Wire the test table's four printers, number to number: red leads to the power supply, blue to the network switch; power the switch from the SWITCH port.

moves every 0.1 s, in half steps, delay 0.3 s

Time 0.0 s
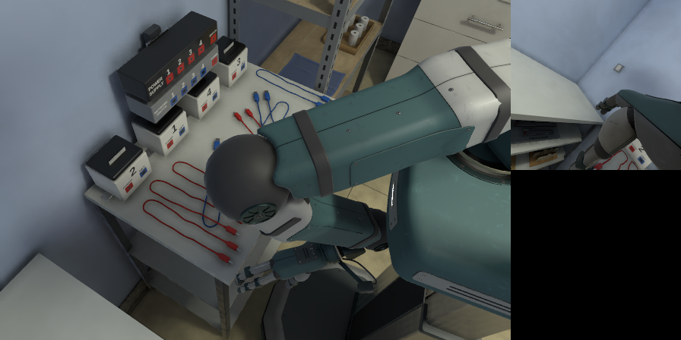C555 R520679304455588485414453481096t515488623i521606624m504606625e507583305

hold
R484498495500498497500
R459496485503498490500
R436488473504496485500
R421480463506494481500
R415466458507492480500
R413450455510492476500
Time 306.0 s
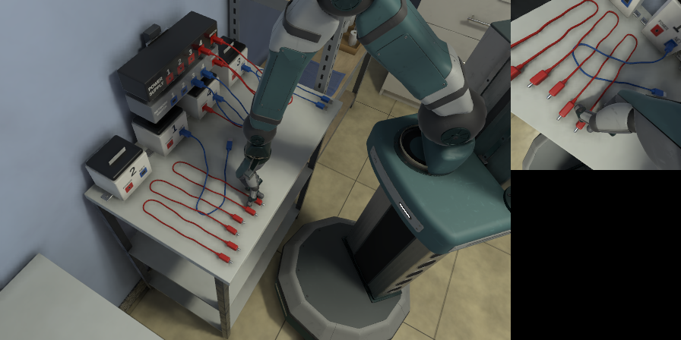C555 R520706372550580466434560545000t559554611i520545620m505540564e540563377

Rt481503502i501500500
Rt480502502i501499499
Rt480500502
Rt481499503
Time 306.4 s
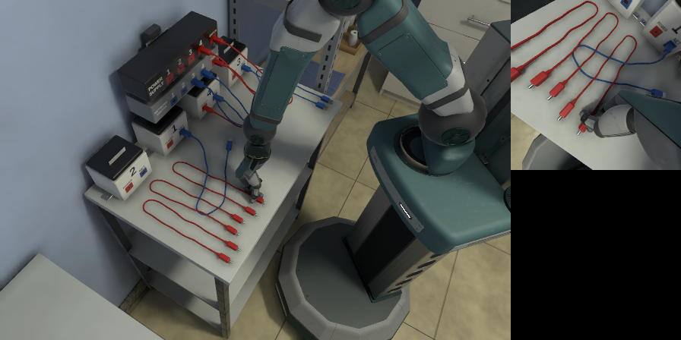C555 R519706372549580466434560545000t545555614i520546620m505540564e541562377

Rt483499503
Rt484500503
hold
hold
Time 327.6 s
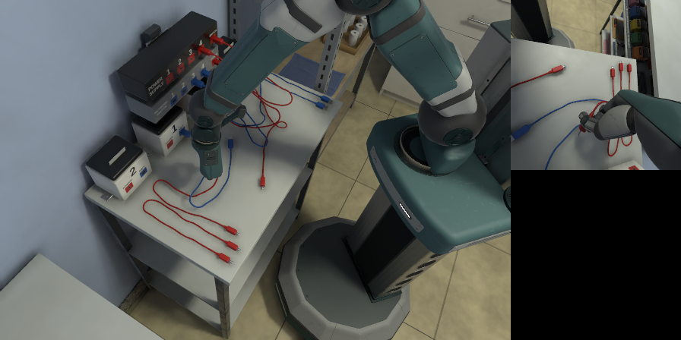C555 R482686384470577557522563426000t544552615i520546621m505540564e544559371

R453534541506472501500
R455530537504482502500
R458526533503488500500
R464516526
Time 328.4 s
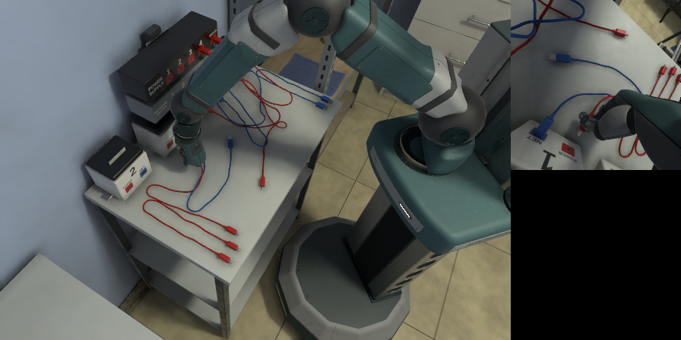C555 R463699399443572539554569451000t544552615i520546621m505540564e532574379

hold
hold
R492498503
R488496507500498497500
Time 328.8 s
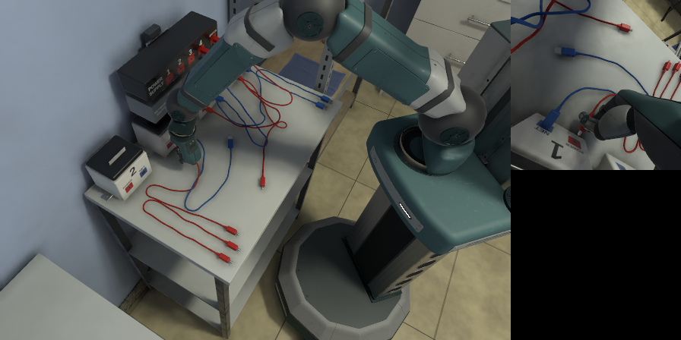C555 R460699400443572540553569452000t544552615i520546621m505540564e531576380

R486498508
R489498508
R489500508
R489502508
R486504508
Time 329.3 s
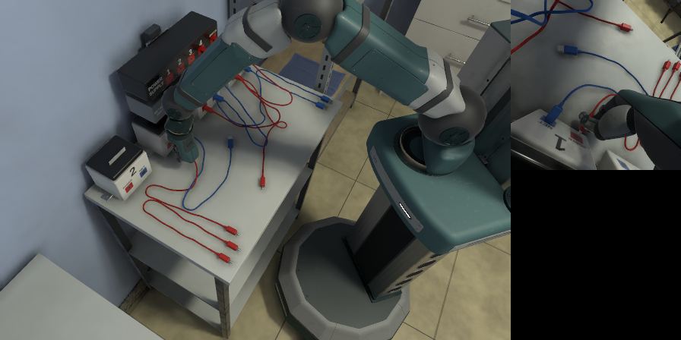C555 R458699401443572539554569452000t544552615i520546621m505540564e530578381

R484502509
R485502511
R485502511
R484504509
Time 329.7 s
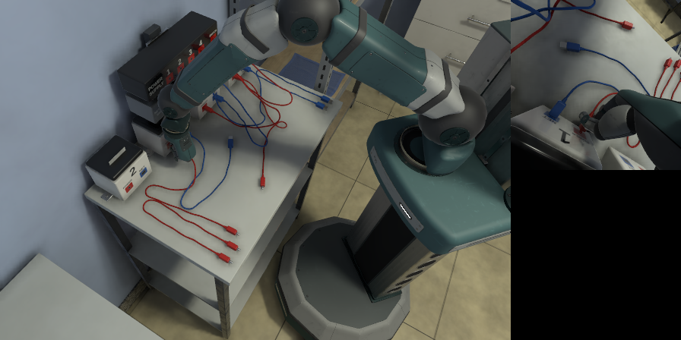C555 R456699402443573539555569452000t544552615i520547621m505540564e530579381

R486504508
hold
R487504509
hold
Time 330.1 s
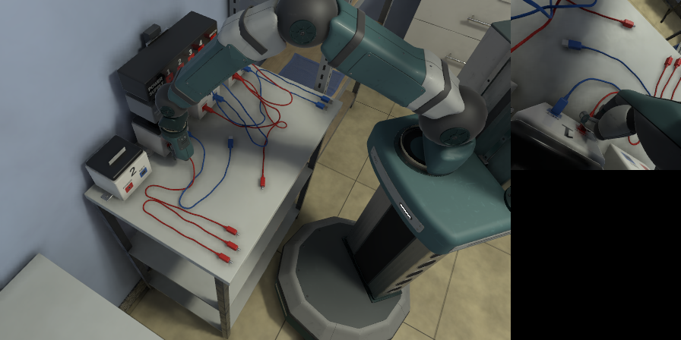C555 R455699403444573539555568452000t544553614i520547622m505540564e529581382

R488504507
R494502505
R500502500
R500500500
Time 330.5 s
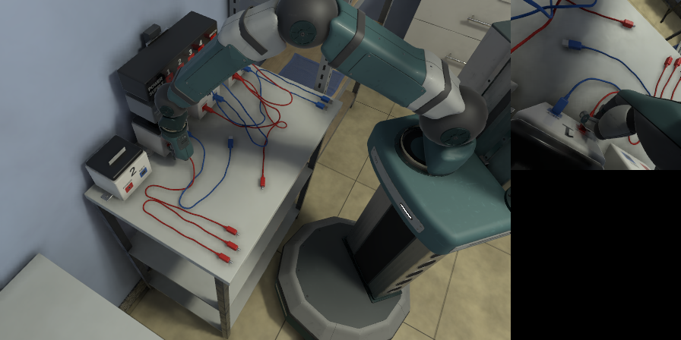C555 R455699403444573539555568452000t544554614i520547622m505540564e529581382

R500500500
hold
hold
hold
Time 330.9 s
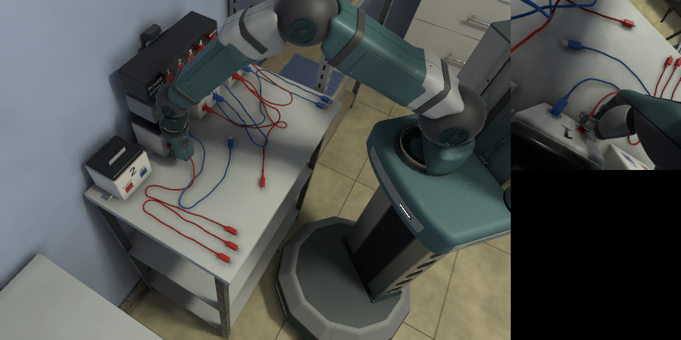C555 R455699403443572539554569452000t544552615i520547622m505540564e529580382

Rt500503500i500498498
Rt499505498
Rt499504498
Rt499501499
Rt500500499i500498498
Rt500499499
hold
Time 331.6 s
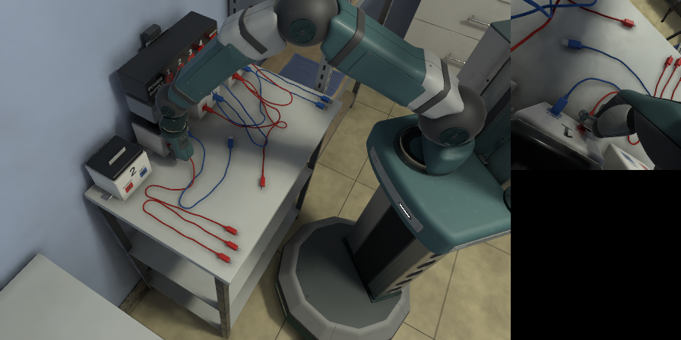C555 R455699403443572539554569452000t546554614i520547621m505540564e529580382

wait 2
Rt500502502
Rt500506500
Rt498508498i500499498
Rt497508495
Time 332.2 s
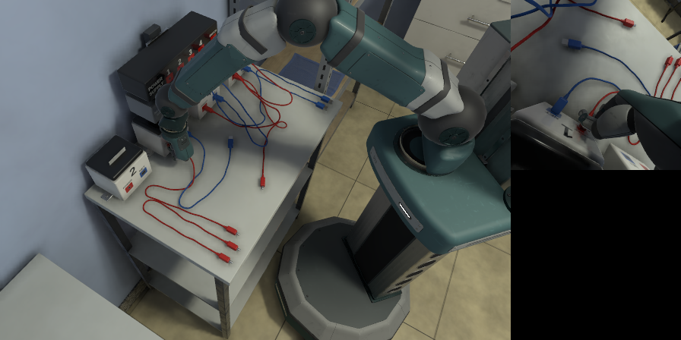C555 R455699403443572539554569452000t547553612i520546620m505540564e529580382

Rt498501498
Rt500495500
Rt502493504i501497501
Rt518480504i501494500
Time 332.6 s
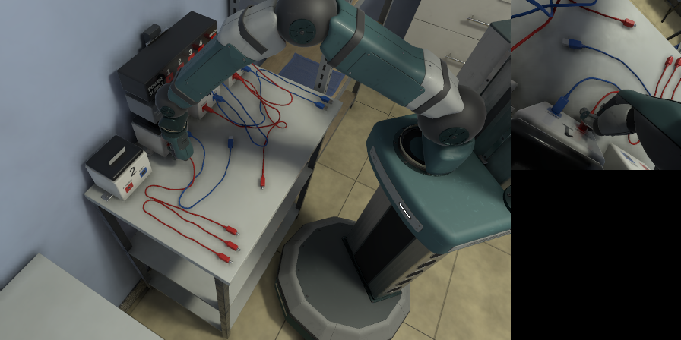C555 R455699403443572539554569452000t548558611i520547619m505540564e529580382

Rt519475504i500492499
Rt519491496
Rt505506496
Rt498512496i498496497
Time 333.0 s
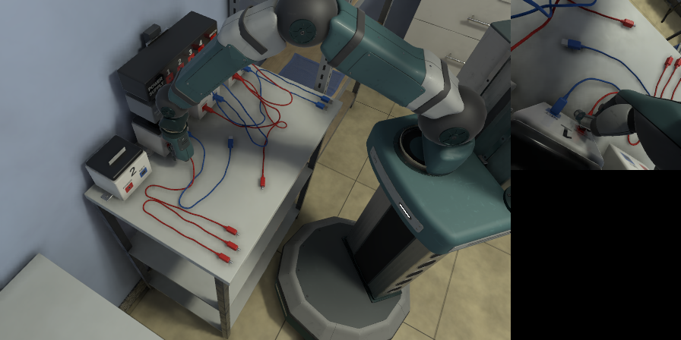C555 R455699403443572539555569452000t558543616i522545620m505540564e529580381

Rt495509499i499500498
Ri498506500
Rt498502500i499510501
Ri500510501
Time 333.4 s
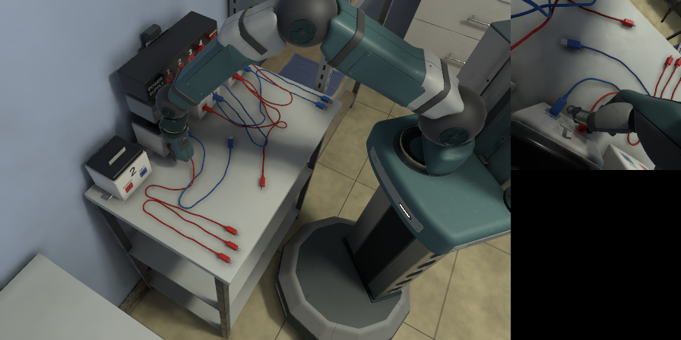C555 R455699403443572539554569452000t567545612i520541619m505540564e529580381

Ri502506501
Ri502498501
Ri501492500
Ri500488498
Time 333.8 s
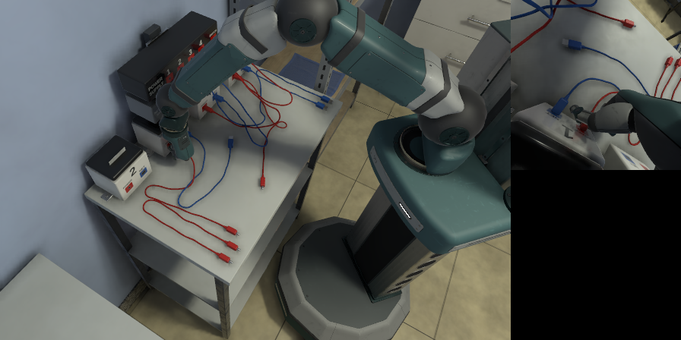C555 R455699403443572539554569452000t564547612i519550619m505540564e529580382

R502498499i499489498
R505492496i498487495
R516482491i498489494
R530472483499498498500i500496496
